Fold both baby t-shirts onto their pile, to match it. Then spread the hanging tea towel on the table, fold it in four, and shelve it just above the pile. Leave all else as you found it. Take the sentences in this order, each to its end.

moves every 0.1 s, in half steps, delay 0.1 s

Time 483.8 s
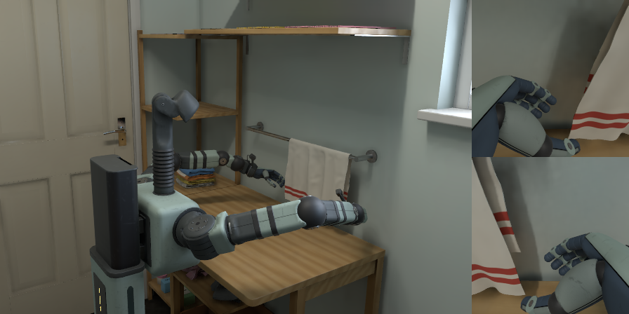C514 R601648639467549581593500538050t512508604i518571605m503571605r489571602e548608538 L547646719563550440431500428050t513492604i518429605m503430605r489429602e432619705

R494510519499500497500 L509510492
R494512519 L511510491
R492512518 L512512489
R491512520 L512512489500500500500
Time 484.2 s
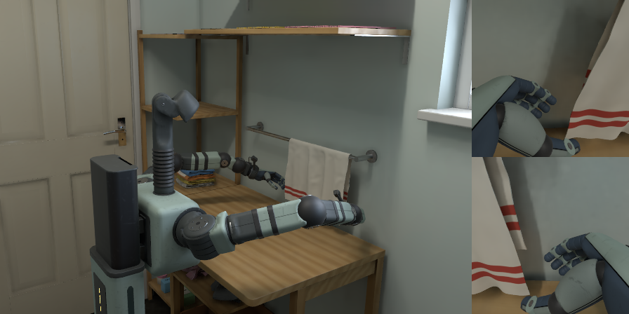C514 R600650643468550580593500538050t512508604i518571605m503571605r489571602e548609541 L549648718563550440431500428050t513492604i518429605m503430605r489429602e434620705

R491512520 L512510489
R491512520t500501500i500499500m500499500r500499500 L513510487i500501500m500501500r500501500
R490512518 L511512487
R488510515t500502500i500498500m500498500r500498500 L511510487t500498500i500502500m500502500r500502500
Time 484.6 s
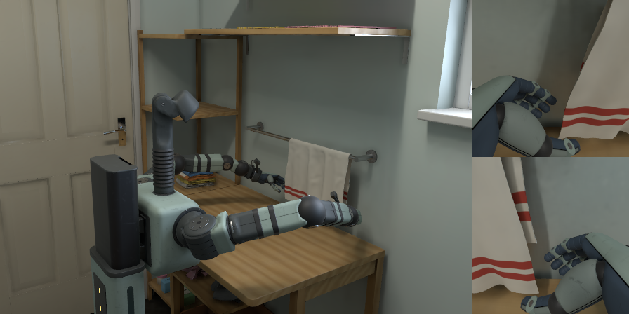C514 R599653648468550580593500538050t512508604i518571605m503571605r489571602e549610545 L552650716562550440431500428050t513492604i518429605m503430605r489429602e437621704

R488508515t500503500m500499500r500498500 L510508484t500496500i500502500m500501500r500502500
R488508515t501509500i500495500m500498500r500496500 L510506484t500490500i500505500m500502500r500504500
R489506513t500503500i500497500m500497500r500497500 L509506486t500498500i500503500m500503500r500503500
R490506511t500504500i500497500m500498500r500497500 L508506488t500496500i500503500m500502500r500503500
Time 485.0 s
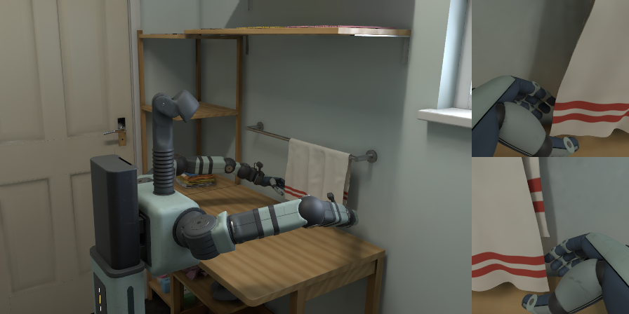C514 R597655651468550580593500538044t513512604i518568605m503569605r489569602e549611548 L555653713562550440431500428044t513488604i518432605m503431605r490431602e439622704

R492504510t500510498i500493499m500495499r500498500 L506504489t500490498i500507499m500505499r500502500
R493504508t500501500i500498500m500498500r500498500 L504504489t500499500i500502500m500502500r500503500
R494500506t500501500i500498500r500498500 L504502489t500498500i500502500r500502500
R494500504t500495501i500502501m500499501 L503500491t500505501i500498501m500501501
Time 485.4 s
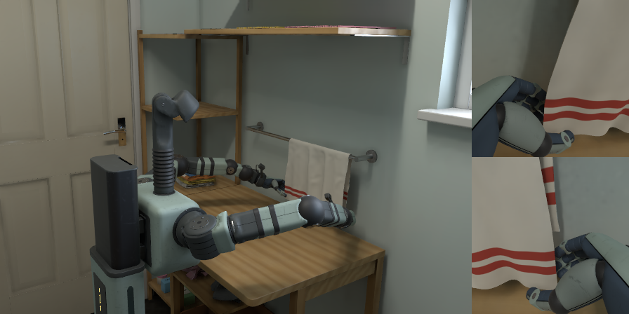C514 R595657654468550580593500537031t513520604i518562605m503565605r489566602e549612550 L556654711562550440431500428031t513480604i518438605m503436605r490435602e440623703

Ri500501500 L502498494m500501500
Rt500498500
hold
hold
R497496497t500501500m500499499r500498500 Lt500498500i500502500r500502500
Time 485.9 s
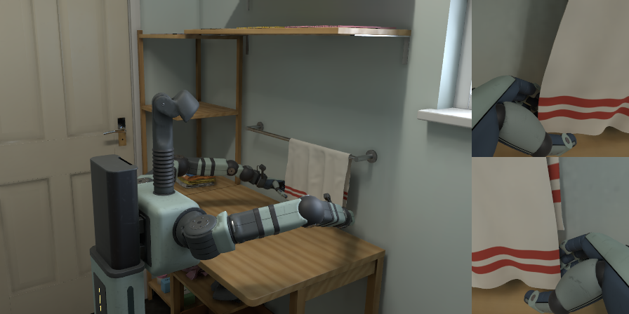C514 R595657655468550580593500538036t513515604i518564605m503564606r489564602e549612550 L557654710562550440431500428036t513485605i518436606m503436605r490436602e441623703

R499492497t500506499i500497500m500497499r500496500 Lt500493499i500505499m500501500r500504500
R499490497t500501500i500499500m500498500r500499500 Lt500498500i500503500r500501500
R499490497t500503500i500496500m500496500r500496500 Lt500496500i500504500m500505500r500503500
R499492497m500498500 Li500503500r500503500
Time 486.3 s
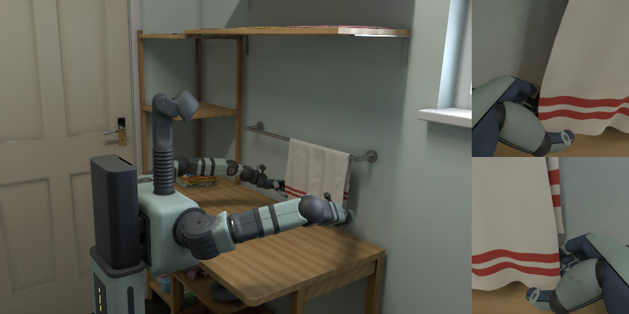C514 R595656654468550580593500538031t513518604i518562605m503562605r489562602e549611550 L557654710562550440431500428030t513481604i518440605m503437605r490438602e441623703

Rt500506500i500497500 Lt500499500i500501500m500502500
Rt500500501i500499500m500499500 Lt500493499i500505499m500501500r500502500
R498498499t500502500i500497500m500496500r500497500 Lt500499500i500502500m500501500
Rt500501500i500499500m500499500 Li500501500m501500500r500503500
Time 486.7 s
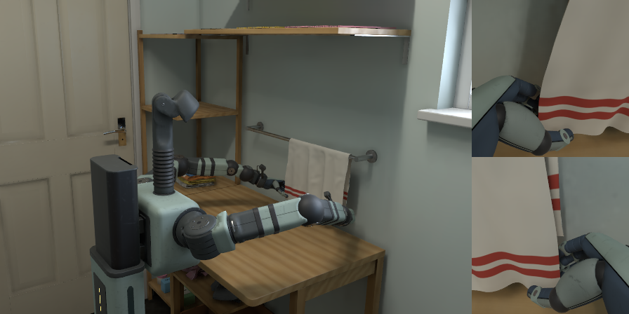C514 R595655654468550580593500538026t513520605i518559605m503559605r489559602e549611550 L557654710562550440431500428023t513478604i518443605m503441605r490441602e441623703

Rt501510497i500494499m500498499 Lt500494499i500503500m500503500
Rt500502500i500498500m500498500 Lt499500500i500501500m500501500r500501500
Rt500504499i500498500m500499500 Lt500499500r500501500
Rt500509498i500495499m500496500 Lt500502500i500499500m500502500
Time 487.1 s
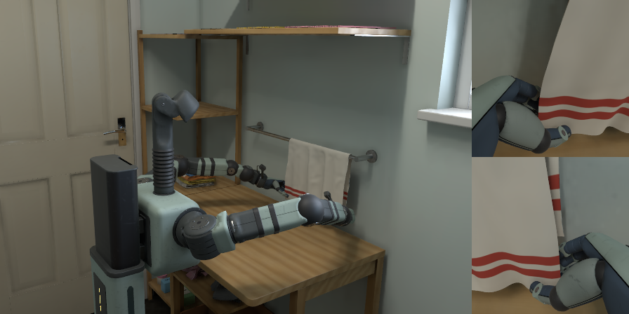C514 R595655654468550580593500538018t513525604i518555605m503557605r489556602e549611550 L557654710562550440431500428019t513475604i518445605m503443605r490444602e441623703

Rt499499501i500499501m500499501r500498500 Lt500500501i500501500m500501500r500502500
Rt500498501i499500500m501500500 Lt500501500i499500500m500499500
Rt500503499i500497499m500498499 Lt501494499i500504499m500501500
Rt500498501i500499500m500499500 Lt500499500i500501500
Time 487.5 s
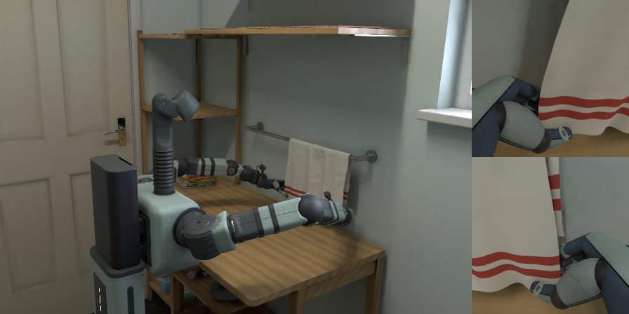C514 R595655654468550580593500538016t513526604i517554605m504555605r489555602e549611550 L557654710562550440431500428020t512476605i517445605m503443605r490445602e441623703

Ri500500501 Lt500498500m500501500
Ri500502501 Lt501492498i500504499m500502499
Rt500500501i500499500m500499500r500498500 Lt500500501i500500501m500501500r500501500
Rt500503500 Lt500500501i500501500m500504500r500502500
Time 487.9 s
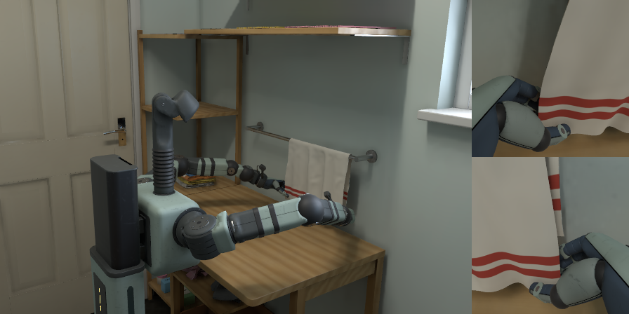C514 R595655654468550580593500538016t513525605i518553606m503554605r489554602e549611550 L557654710562550440431500428012t513471604i518448605m503445605r490446602e441623703

Rt501508498i500495499m500498499 Lt500497499i500501500m500501500
Rt500501499i500499500m500498500 Lt500501500i500501500
Rt500501500i500499500r500498500 Lt500499500i500502500m500502500r500503500
Ri500501500m500501500r500497500 Lt500499500i500501500m500500501
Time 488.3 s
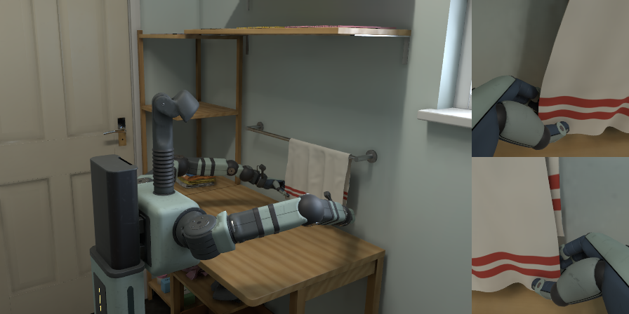C514 R595655654468550580593500538009t513530604i518550605m503552605r489552602e549611550 L557654710562550440431500428010t513470604i518449605m503446605r490447602e441623703

Rt500505498i500497499m500500499r500495500 Lt500491497i500504498m500502499
Rt499500500i500499500m500499500r500499500 Lt499500500i500501500m500501500
Rt500502499m500499500r500499500 Lt499500500r500502500
Rt501507498i500497499m500498500 Lt500496499i500503500m500502500r500504500
Rt502516494i499492497m500496499r500499500 Lt500501501i500501500m500501500r500502500
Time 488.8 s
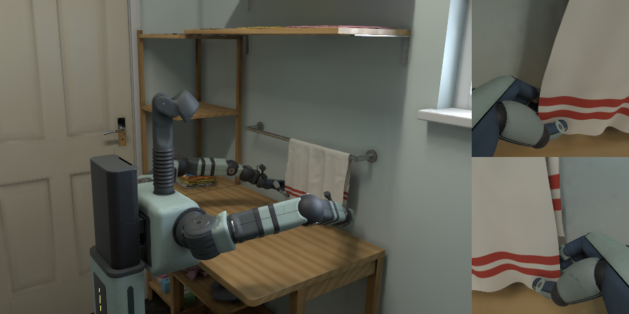C514 R595655654468550580593500538007t513531604i518549605m503552605r489549602e549611550 L557654710562550440431500428006t513468604i518451605m504448605r490450602e441623703

Rt502519492i499490496m500495498 Lt500502501i500499500m500500501r500501500
Rr500498500 Lt501495498i500503499m500502499r500502500
Ri500491496m500497498r500497500 Lt502485494i499509497m500505498r500503500
Ri500490496m500497499 Lt502484494
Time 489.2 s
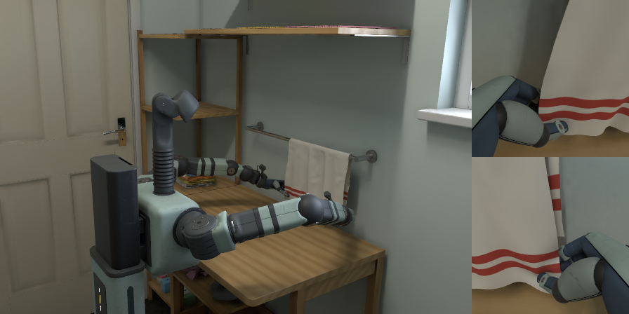C514 R595655654468550580593500538000t512539601i517548604m503548604r489548602e549611550 L557654710562550440431500428005t512468604i518452605m503449605r490452602e441623703

Lt500505502i500497501m500501501r500502500
Lm500502502r500505500
hold
Lm500504500r500505500
